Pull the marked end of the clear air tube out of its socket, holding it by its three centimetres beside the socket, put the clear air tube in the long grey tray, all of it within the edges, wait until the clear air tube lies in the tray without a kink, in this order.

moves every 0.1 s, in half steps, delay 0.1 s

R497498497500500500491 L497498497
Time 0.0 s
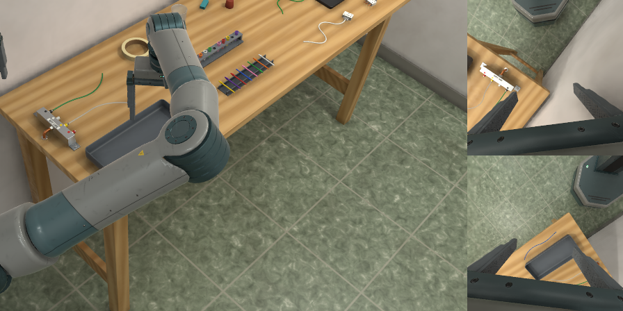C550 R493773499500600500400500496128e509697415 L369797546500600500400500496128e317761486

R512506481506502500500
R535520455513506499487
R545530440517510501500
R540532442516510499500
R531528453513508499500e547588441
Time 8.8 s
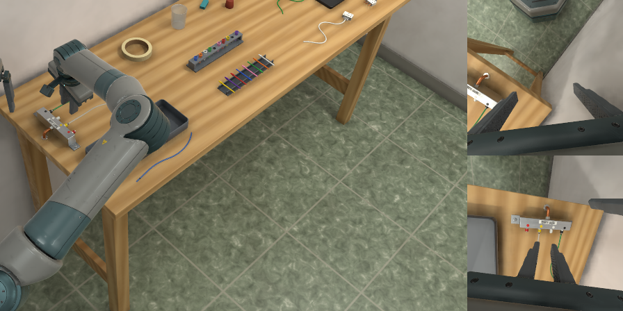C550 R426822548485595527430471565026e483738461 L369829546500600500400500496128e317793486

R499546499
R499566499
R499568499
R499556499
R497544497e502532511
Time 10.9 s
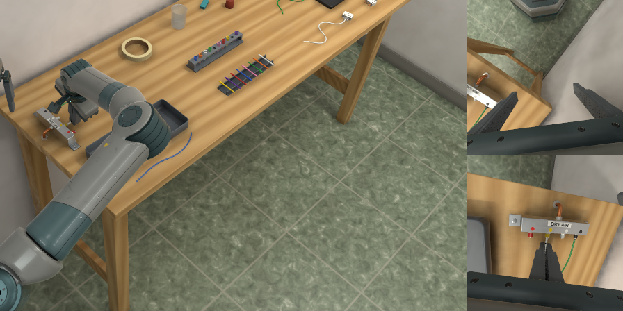C550 R429839551485595528430470565002e484746465 L369829546500600500400500496128e317793486

R513456515
R510424508
R508394500
R519390480500496500500
R541408452499490499500
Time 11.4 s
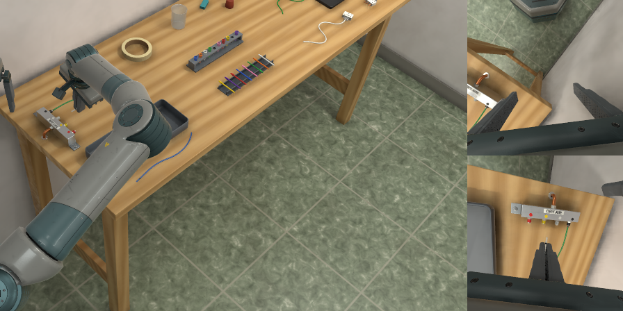C550 R432826553485595528430470564002e484743463 L369829546500600500400500496128e317793486

R564442425499488499500
R581474408500488500500
R588496401499490501500e593530412
R591506398497490500500
R582506406
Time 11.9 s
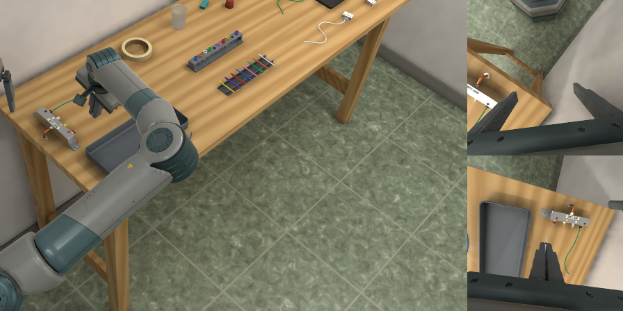C550 R448817536483595527425469558002e499741446 L369829546500600500400500496128e317793486

R570506420499496499500
R548504443499498499500
R526502466 L497498497
hold
hold
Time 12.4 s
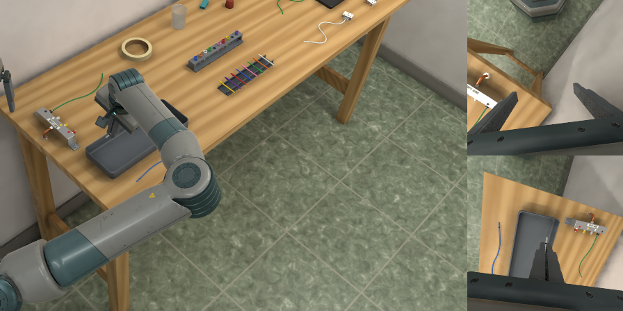C550 R460818523482595526423470556002e512748431 L369829546500600500400500496128e317793486

R499498499
hold
hold
R499530499
R499564499
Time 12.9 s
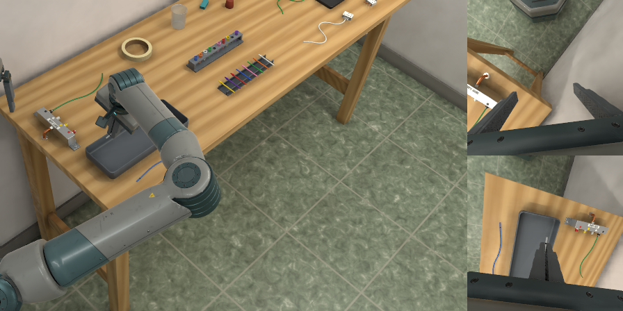C550 R460818523482595526423470557002e512748430 L369829546500600500400500496128e317793486

R500590497
R500590497e505538517
R497572497
R497552497
R497532497
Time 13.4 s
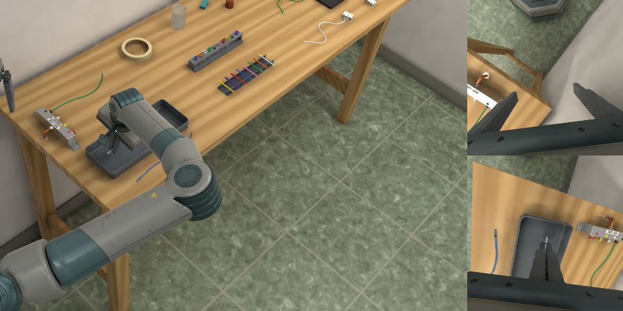C550 R460836523482595525423471557002e513753433 L369829546500600500400500496128e317793486

R497520497
hold
hold
hold
hold
R499498499500500500518
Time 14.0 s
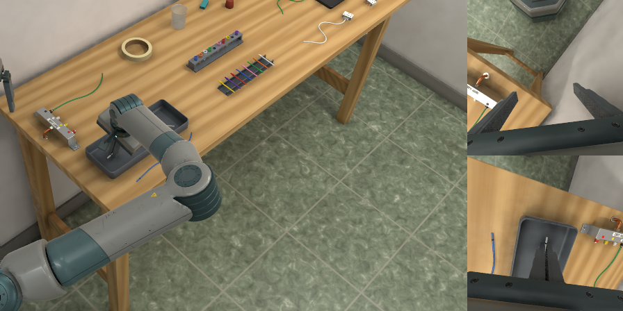C550 R460840523482595526423470557002e513755434 L369829546500600500400500496128e317793486

hold
hold
hold
R500486497
R499466496
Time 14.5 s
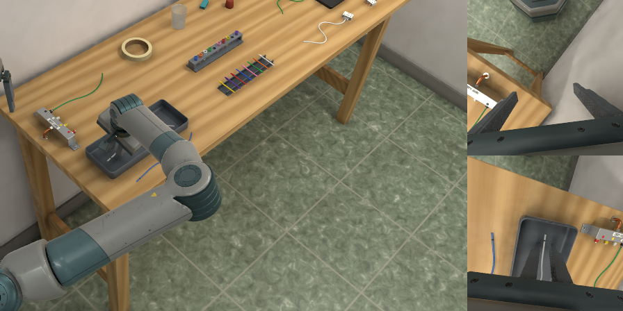C550 R460840523482595526423470557020e513755434 L369829546500600500400500496128e317793486

R497442497
R497420497
R499408499
R499400499
R499406499e492474497
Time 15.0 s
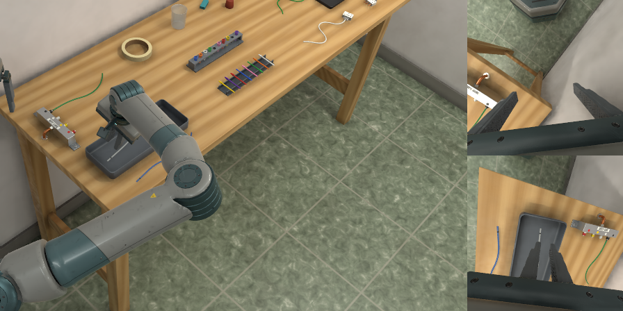C550 R460826523482595526423470557020e513751431 L369829546500600500400500496128e317793486

R497420497
R497444497
R499468499
hold
hold
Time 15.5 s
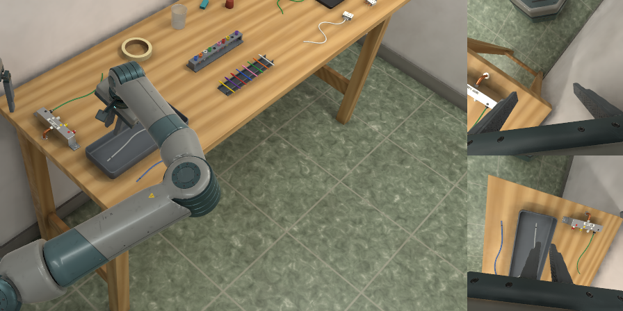C550 R460813523482595526423470557020e512746430 L369829546500600500400500496128e317793486

hold
hold
hold
hold
hold
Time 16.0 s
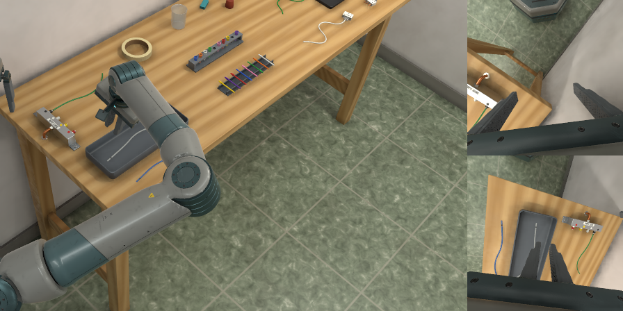C550 R460812523482595526423470557020e512746430 L369829546500600500400500496128e317793486

hold
hold
hold
hold
hold
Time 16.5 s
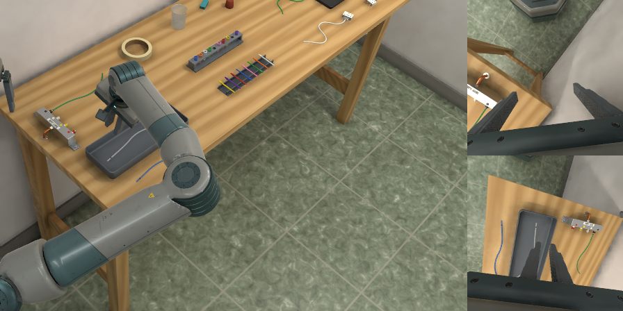C550 R460812523482595526423470557020e512746430 L369829546500600500400500496128e317793486

hold
hold
hold
hold
hold
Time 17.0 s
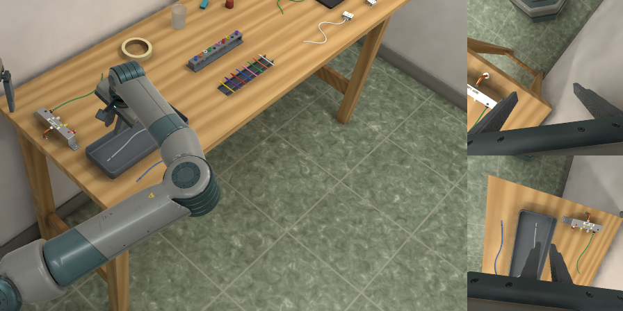C550 R460812523482595526423470557020e512746430 L369829546500600500400500496128e317793486

hold
hold
hold
hold
hold
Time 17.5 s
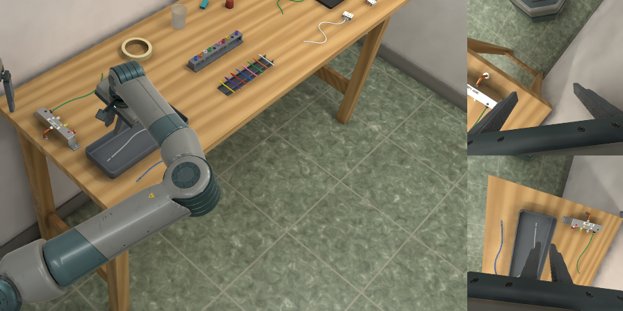C550 R460812523482595526423470557020e512746430 L369829546500600500400500496128e317793486

hold
hold
hold
hold
hold
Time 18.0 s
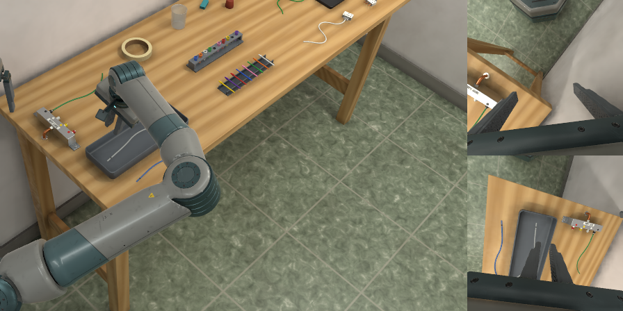C550 R460812523482595526423470557020e512746430 L369829546500600500400500496128e317793486

done
